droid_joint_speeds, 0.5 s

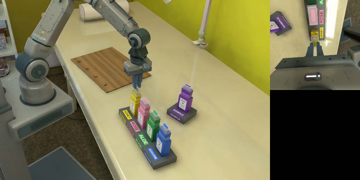R joints 2 33 -64 107 34 61 30, 355 -358 192, 1 0 -100, -94 34 -1, 10. Torso joints 513. Base. Camera -377 -1025 886, 59 55 -59, 70 -71 4

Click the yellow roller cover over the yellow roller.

[-0.12, -0.13, -0.12, -0.04, -0.14, 0.12, 0.09, 0.60, 0.001, 0.000, 0.000, 0.000]
